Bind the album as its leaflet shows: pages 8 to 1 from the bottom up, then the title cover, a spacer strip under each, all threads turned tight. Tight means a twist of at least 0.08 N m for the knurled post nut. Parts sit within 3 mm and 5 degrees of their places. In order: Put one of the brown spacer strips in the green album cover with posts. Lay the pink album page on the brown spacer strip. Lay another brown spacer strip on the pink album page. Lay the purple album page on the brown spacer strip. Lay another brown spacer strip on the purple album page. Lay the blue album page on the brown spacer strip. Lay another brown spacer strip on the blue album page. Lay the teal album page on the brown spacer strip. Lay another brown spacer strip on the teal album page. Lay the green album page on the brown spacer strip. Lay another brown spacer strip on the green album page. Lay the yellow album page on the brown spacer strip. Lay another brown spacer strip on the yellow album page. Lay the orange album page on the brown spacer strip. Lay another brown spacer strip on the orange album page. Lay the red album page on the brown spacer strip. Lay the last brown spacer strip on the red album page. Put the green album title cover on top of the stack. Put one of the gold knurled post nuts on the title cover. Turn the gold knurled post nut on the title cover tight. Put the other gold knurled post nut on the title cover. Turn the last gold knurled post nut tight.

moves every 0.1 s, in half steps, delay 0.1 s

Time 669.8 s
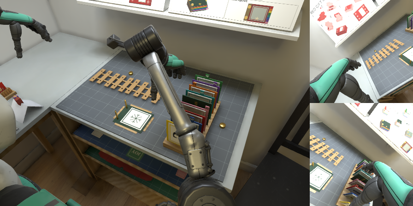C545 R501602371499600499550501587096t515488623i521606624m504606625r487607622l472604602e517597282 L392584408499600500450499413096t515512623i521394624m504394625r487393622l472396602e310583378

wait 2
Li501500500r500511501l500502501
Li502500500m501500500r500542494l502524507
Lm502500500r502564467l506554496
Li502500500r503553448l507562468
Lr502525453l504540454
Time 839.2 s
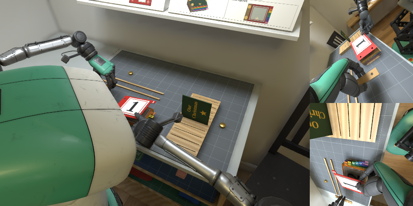C545 R476644375458514590511599490000t516539624i517554625m507545563r490543556l478542551e550615276 L439645424499600500412500548020t514471624i523436626m506436626r490458559l479459553e365584378

R501516498e502502496 Lt501494499i500504499m500504499
R501518498501500503500 Lt501495499i500503499m500503499r499500500
R501514498 Lr500501501l500501501
R501508498 Lr500501502
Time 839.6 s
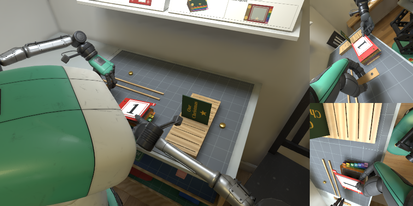C545 R476647375457513589510599491000t516539624i517554625m507545563r490543556l478542551e551616275 L439644424499600500412500548020t514472625i524437625m507436626r490457556l478458551e365584378

Lt500495499l501501502
Li500502499m499502499r500500502
Lt500496499l501500502
Lr500501502
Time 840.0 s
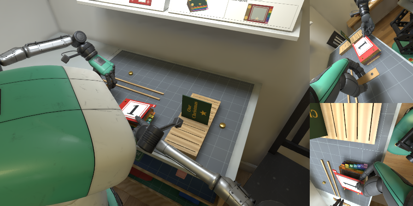C545 R476648375457512589510599491000t516539624i517554625m507545563r490543556l478542551e551617275 L439645424499600500412500548021t514472625i524436625m506436625r490458559l479459553e365584378

Lt501494499i499503500m500503499
R500498500 Lt501491498i499504500m500504499r500500499
Lt501489497i499505499m500505498r500499498l500500498
R500498500 Lt501491498r500499497
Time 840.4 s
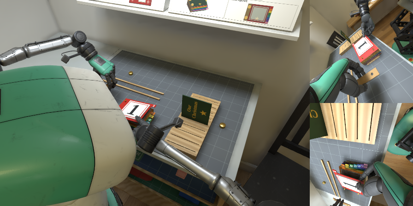C545 R476648375457512589510599491000t516539624i517554625m507545563r490543556l478542551e551617275 L439645424499600500412500548020t515472625i524436626m506436625r490459560l479459554e365584378

Lt501493499i500503499m500503499
Lt500495499m500502499
Rt502508497i501492497 L500498500r500500501l500500501
R500500500t500503499i500497499 L500496500t500495499i500502500
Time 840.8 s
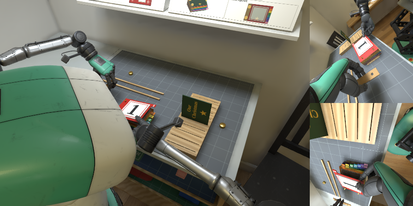C545 R476648375457512589510599491000t516539624i517554625m507545563r490543556l478542551e551617275 L439645424499600500412500548021t515472625i524437626m506436625r490458558l479459553e365584378

Rt500499500i500501500 L500494500t500496499m500501500r500501503l500500502
Rt500499500 L500492500l501501502
R500500500t500498500i500502500 L498492499t501497499i499502499r500501503l501501502
Rt501498500i500502500 Li499501499l501501502
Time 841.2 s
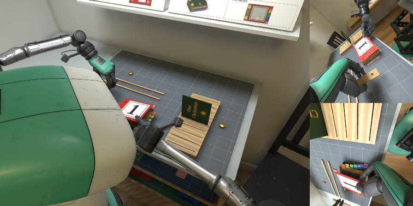C545 R476648375457512589510599491000t516537624i517556625m507545563r490543556l478542551e551617275 L439644424499600500413500548021t514472625i524436626m506435626r490459560l478460554e365584378

R501500498t500495500i499506500m500500502r500499501l500499501 Lr500500502l500500502
R504498491m500501504r500499502l500499504 Lt500495499i500502499m500503499
R510496480t499497500m500500505r500498506l500499503 Lt500491498i500505499m500505498r500500499l500500499
R517494464t499498500m500498507r500499504l501498506 Lt501488497i499507498m500506497r500500497l500500498
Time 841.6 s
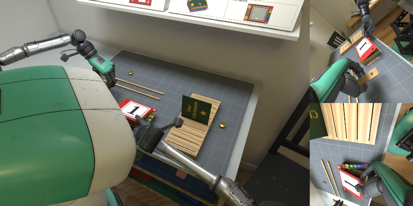C545 R477648374457512590510599491006t516533624i516561625m507546565r490542557l478541553e551617273 L439643424499600500412500548021t515472624i524436625m506436626r490459563l479460557e365584378

R524488454501498498500t499500500m499498508r500499508l501499506 L502498496t501488497m500506498
R529468462503492493500t500505499i501495498m499499505r500499505l501499504 L506496490499500497500m500505498r500500497l501499498
R533448477504486484500t500501500i500499500m500500503r500499504l500500502 L515496480498500495500i499505499r499500497l501499498
R536444491505480478500t500502499i500497499m500500501e514442471 L524496462493500491500l501499498
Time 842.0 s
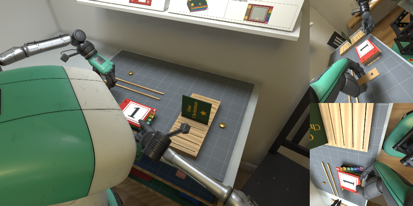C545 R482644366455512589512599492005t515533624i516561625m506543573r490540565l479539559e555615265 L439643423500600499413500548020t514471624i524437625m506437625r490459560l479460555e364584378

R539452501506476474500t500505499i500494499m500500498r500501498l500500498e507444477 L534496449490500487500
R541460506507474473500t501510497i502489496m500500497r500500497 L537498442491500485500t501490498r500499498l500499498
R540464508508474471500m500500497l501501497 L538500440491500485500t501491498m499504499
R540468508508474471500t500494502i499507502m500500502r500500502l500500502 L538504440489500485500i500504499
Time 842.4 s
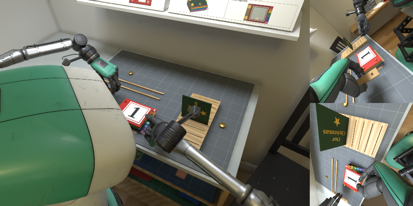C545 R490633366442519580532595501000t516540622i517553623m506544571r490540563l479539557e557602259 L447642411510599493413512548020t514471624i523437625m507437625r490459557l479459552e362584375

R539468510508474471500m500500502r500500502l500500502 L538510446491498485500t501492498m500503499r500499500
R541470511508474471500t499493502m500500502 L531518457493498486500t501493499i500503499
R540470508507474473500m500500501r500500501l500500501 L519522469495500491500t501494499m500502499r500499501l500500501
R543472507508474471500m500500501 L510518482r500500502
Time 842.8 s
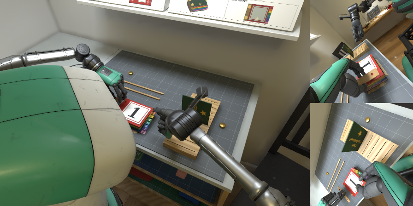C545 R497628367434526570548587513003t515534624i516560625m506544573r490540565l478539559e557599257 L454645401518598488414522546020t515472624i524437626m506436625r490458556l478459551e361585374

R543472507508476471500 L503510493499500497500t500495498i500502499l500501502
R543474507510476472500 L501504498t500495499r500501502l501501502
R543476505510474472500 Lr500501502l501501502
R546476504510474472500 Lt501492498i499504499m500504499
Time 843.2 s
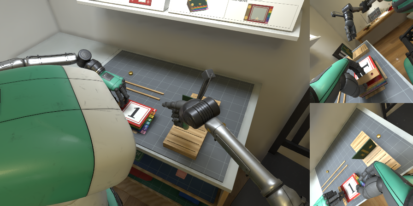C545 R506623368428537559561574528004t515533624i516561625m506544574r490540566l478539560e557596255 L456647399521597486415525546021t514472624i524436625m506436625r490458558l478459553e361586374

R546476504510474472500 L500500500t501487497i499506499m500506498r500500499l500500499
R547480502510474472500 Lt501488497m500505498r500499498l500499498
R549482503510476472500
R549484503510476472500 Lt501490498i499505499r500499498l500499498
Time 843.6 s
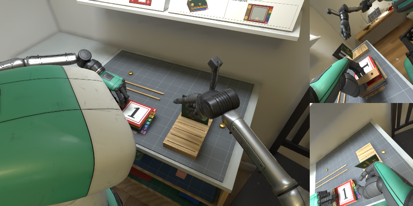C545 R517618369427550547568556547004t515533624i516561625m506544574r490540566l478539560e558596253 L456647399521597486415525546020t514471624i524437626m506436625r490458558l478459553e361586374

R548486505510476472500 Lt501492498i499504499m500504499
R548490505510476472500 Lt501493498m500503499
R548490505510476472500 Lt501494499i499503499l500500501
R546492504510476472500 Lt500495499m500502499r499500501
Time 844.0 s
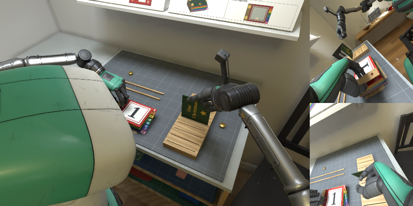C545 R527616369430560539568540561004t515533624i516561625m506544574r490540566l478539560e558596253 L456647399521597486415525546020t514471624i524437626m506436625r490457557l478458551e361586374

R546494504509476469500 Lr500501502l501501502
R546498504509476469500 Lr500501503l501501502
R545502506510476470500 Lt501494499
R543508507510476472500 Li500503499
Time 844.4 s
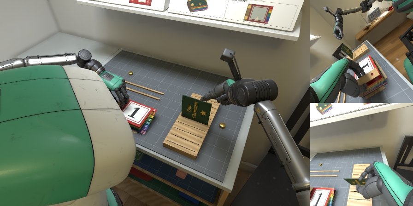C545 R538615370439574530561519577004t515533624i516561625m506544574r490540566l478539560e558597253 L456647399521597486415525546021t514472625i523437625m506436625r490458559l479459554e361586374

R537514509508478471500
R523526512508482475500 Lr500500499
R507534514505486483500
R498528510504492491500
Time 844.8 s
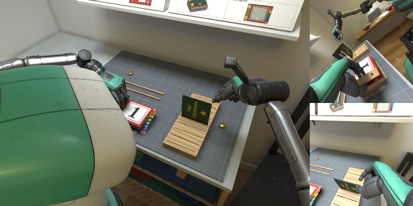C545 R545619372449582527552504586004t515533624i516561625m506544574r490540566l478539560e558599255 L456647399521597486415525546021t514472625i524437625m506436625r490458560l479460554e361586374

R496516505
hold
R498500499500500500500
hold
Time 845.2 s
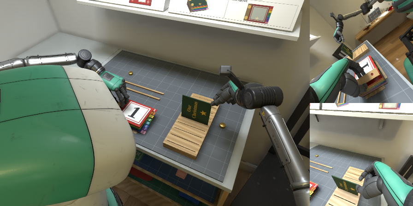C545 R545623373451583526548501587004t515533624i516561625m506544574r490540566l478539560e558601255 L456647399521597486415525546021t514472625i524437625m506436625r490458559l479460554e361586374

hold
R497506501 L500500500502498501500
R493514501 L501502498504496502500
R490520504e500498500 L501506498
R486522507e500498504 L500510500t501495499i500502500
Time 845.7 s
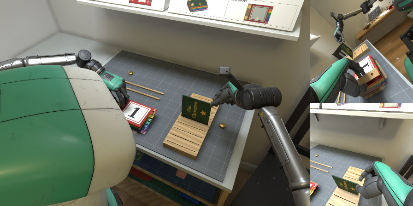C545 R544625373451583526548501588004t515533624i516561625m506544574r490540566l478539560e558601256 L456648399520597488414523545021t514472625i524437625m506436625r490458559l479460554e361585373

R486522507e500504506 L500512500t500498500i500501500m500501500
R489520506t500502500i500498500 L500512500t500501500i500499500m500499500
R491512505t500504500i500496500 Lt500501500m500498500
R493510501i500496500 Lt500502500i500498500m500498500
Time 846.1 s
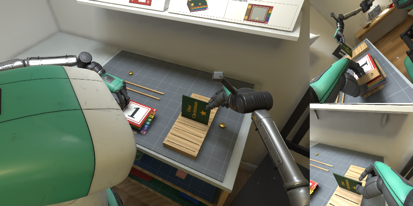C545 R542629375451583526548501587004t515533624i516561625m506544574r490540566l478539560e557602256 L456650399520597488414523545022t514473625i524436626m507436625r490458559l479460554e361585374

Rt500504500i500495500 L500500500t500503500i500497500m500497500
Rt500504500i501495500 L500498500t500505500i500494500m500494500r500500501l500500501
Ri501495500 L499486502m500495500r500501503l500501502
Rt500504500i501495500 L500472511502500501500i500496500r500502503l500502503
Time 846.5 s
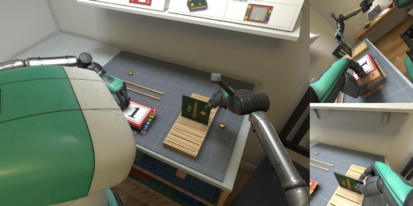C545 R541631375451583526548501587000t515538624i516555626m506544574r490540566l478539560e557603257 L456650399520597488414523545031t514477625i524432626m507431625r490459560l479460554e361585374

Rt500502499i500497499 L503464540503500503500t501500500r500502503l501502503
Rt501507497i501492497m500500498r500500498l501500498 L505468571504500506500r500501503
Rt501512495i502488494m500500497r500500497 L505484591503502508500l501500502
Rm500500497l501500497 L507498598503502508500r500500502
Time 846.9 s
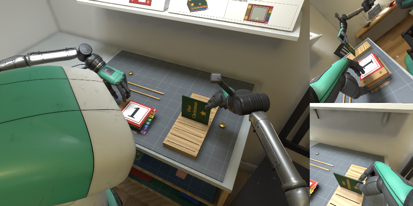C545 R541630375452583526548501587000t515538624i516553626m506544574r490540565l479539559e557603256 L456644407518598490413520546034t515478625i524429626m507429625r490461563l479462557e363587377

R500496500t501513496m500500497r500500497 L508508601505500509500
R500490500t501512496i502489496m500500497r500500497l501500497 L507510598505500509500r500499501l500499501
R500484500m500500497 L507512598507500509500r500499501
R498480499i502488496m500500497r500500497l500500498 L506514600507502509500
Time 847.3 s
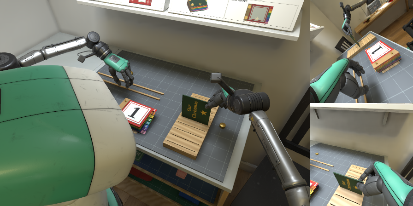C545 R541629375452583526549501587000t515540624i517553625m506544569r491540561l479539555e557602257 L457645431511599493413513547034t515478625i524429626m507429625r490460565l479461559e376597392

R500474500m500500497l500500498 L508514601507502509500
R500470500m500500497r499500497l500500498 L508514601507500509500
R500472500 L506516600507500509500
R501474498m500500497r499501498l500501498 L506518596507502509500
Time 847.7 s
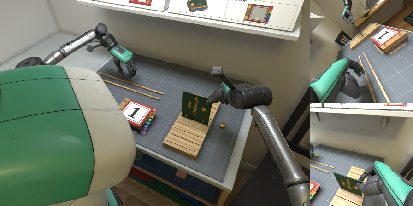C545 R541625375452583526548501587000t515540624i516553625m506544566r491540559l479539553e557600257 L458648450506600496412507548034t515478625i524429626m507429625r490460566l479461559e388607400

R501480498 L507520581505502509500
R500488500 L507518561506502507500
Rt502511496m500501499r500502499l500501499 L504512536
L502506516
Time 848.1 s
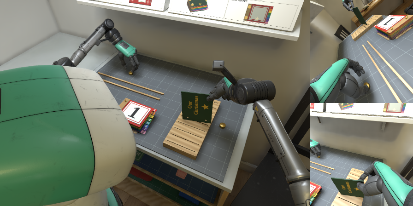C545 R541621375452583526548501587000t515540624i516553625m506544563r490541557l479540552e557599258 L459652468501600498413502549034t515478625i524429626m507429625r490460566l479461559e412611407

R499498497 L500502506
hold
hold
hold
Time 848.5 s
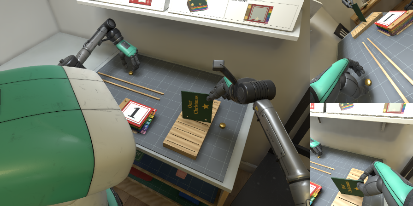C545 R541621375452583526548501587000t515540624i516553625m506545563r490542556l478541551e557599258 L459653470500600500413500549034t515478625i524429626m507429625r490460566l479461559e416610407

hold
hold
hold
hold
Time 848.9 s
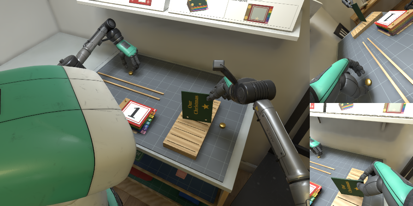C545 R541621375451583526548501588000t515540624i516553625m506545563r490542556l478541551e557599258 L459653470500600500413500549034t515478625i524429626m507429625r490460566l479461559e416610407

R496476498499502502500 L497510501t500499500i500501500m500502500
R490456498498506506500 L495520502501498503500
R475450498496512516500 L495526502m500501500
R460462496493520523500 L497528501
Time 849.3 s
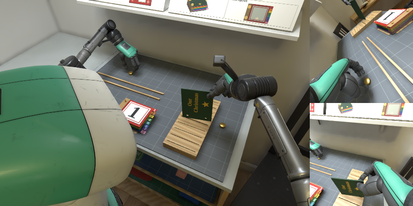C545 R540616375451583526550502586000t515540624i516553625m506545563r490542556l478541551e557597258 L459656470499600500413499549032t515477625i524429626m507430625r490460566l479461559e416611407

R454480496493524527500 L500524500
R455500494492524529500 L500518500t500496500i500504500m500503500
R455510494492524529500 L500510500t500494500i500506500m500505500
R453514493493524527500 L501506498t500493500i500506500m500505500
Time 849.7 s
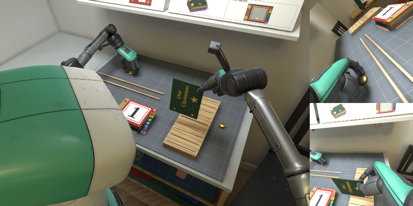C545 R531611374440574531562517577000t515540624i516553625m506545563r490542556l478541551e557594258 L459661470499600500412499548031t515476625i524430626m507430625r490460566l479461559e416613407

R454516496495524528500 Li500505500m500505500
R456518497494524530500 L500506500t501491498i499503499m500502499
R456520497492524529500e500498500 Lt501489498i499503499m500503499r500500497l500500498
R457518495493524527500e499498502 Lt501494499i500501500m500501500r499500500l500500501
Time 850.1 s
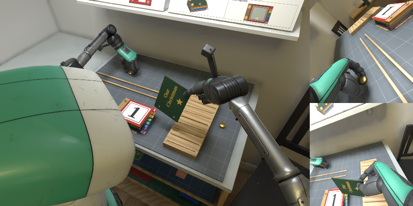C545 R520614374433562539569534564000t515540624i516553625m506545563r490542556l478541551e557595257 L458661470498600501412498548023t514475625i524437626m507436625r490460566l479461559e416613407

R457518495493524527500t503511496r500501500l500501500 Lt501493499l500500501
R458518496495524528500 Lt501493499r500500502l500500501
R458518498495526528500 L503500499t501492498
R458518498494526530500 L503494499t501492498
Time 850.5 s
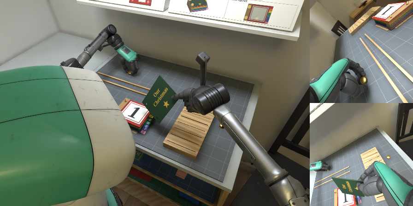C545 R511618373429550549571551549000t515540624i516553625m506545563r490543556l478542551e557595258 L458661470498600501412498548020t515472625i524438625m507437625r490460566l479461560e416613407

R458520498492524529500 L502484501
R458518496493524527500e497500512 L498472499t500495499
R458516496493526527500 L493468486m500502499
R458516498495526528500 L484468470
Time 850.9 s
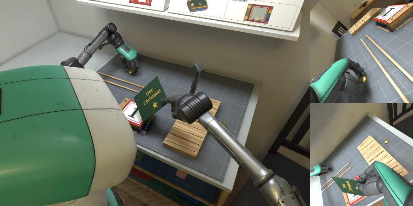C545 R501622373431537562565569531000t515540624i516553625m506545563r490543556l478542551e556596260 L459657470499600500412499548017t515468624i524436626m507436626r490460566l479461560e414612407

R460520498493524527500 L474472448501500498500i499502499m499503499
R461518499493524527500 L467472428
R461518499492526529500 L464474416i499503499m499504499
R461518499492524529500 L463476413m500504499
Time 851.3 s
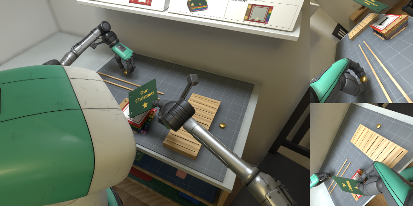C545 R493626373437527573554583516000t515540624i516553625m506545563r490543556l478542551e555599265 L453651458499600502412498548017t515468624i524436625m506436626r490460566l479461560e389608401

R465516501493524527500 L463478413t500496499
R466516503493524527500 L463480413t500496499i500503499e424426444
R464518502492524529500 L463482413496500498500
R464522502490524528500 L462484415t500496499
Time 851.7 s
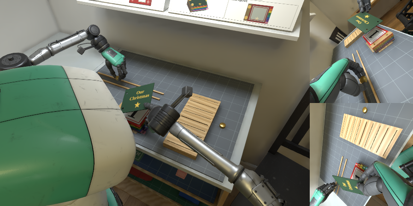C545 R487629374445520581540592504000t515540624i516553625m506545563r490543556l478542551e554602269 L446647442499600502413498549017t515469624i523437625m506437626r490460566l479461560e376596392

R464524502490524528500e488520528 L467486428
R467532501493524527500 L474490444
R471540501494520524500 L484494465m501504498
R480542502495514517500 L492496484
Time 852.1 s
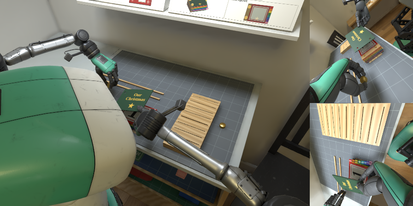C545 R479634374457515589520598493000t515540624i516553625m506545563r490543556l478542551e552608275 L440645426499600500413499548017t515469624i524438625m506437626r490460566l479461560e366586380

R490532502496508509500 L498498495
R496518500
Li499502500m499503499
hold
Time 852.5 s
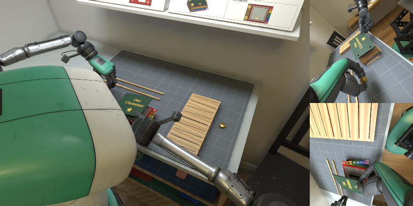C545 R477641375462514591511599489000t515540624i516553625m506545563r490543556l478542551e550613277 L439644424499600500413500548017t515469624i524438625m507438625r490460566l479461560e365585378

R500500500
Lt500495499
Li500503500
hold
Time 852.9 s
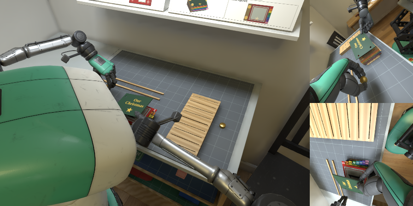C545 R477641375462515591511599489000t515540624i516553625m506545563r490543556l478542551e550613277 L439644424499600500413500548017t515469624i523438625m506438625r490460566l479461560e365585378

hold
Lt500494499i500502499
hold
R500504500498498504500
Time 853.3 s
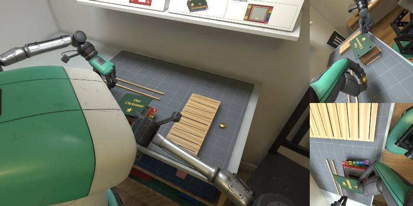C545 R477641375462515591511599489000t515540624i516553625m506545563r490543556l478542551e550613277 L439644424499600500413500548016t515469625i524438626m506438625r490460566l479461560e365585378

R498508499498494506500
R498508499
R501508498499498502500
R500508500
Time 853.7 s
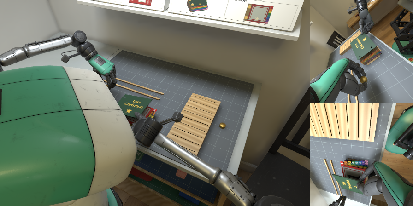C545 R476642375459515590509599488000t515540624i516553625m506545563r490543556l478542551e550614277 L439644424499600500413500548016t515469625i524438626m506438625r490460566l479461560e365585378

R500510500
R498516499502500501500
R501518498501500503500 Lt501494498
R501512498501500503500
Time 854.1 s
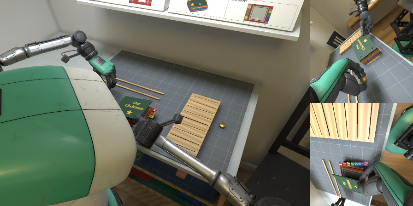C545 R476645375459514590508599488000t515540624i516553625m506545563r490543556l478542551e550616276 L439644424499600500413500548016t515469625i524438626m506438625r490460566l479461560e365585378

hold
hold
hold
L500496500
R499498502500498500500t502508497i501491496 L501494498
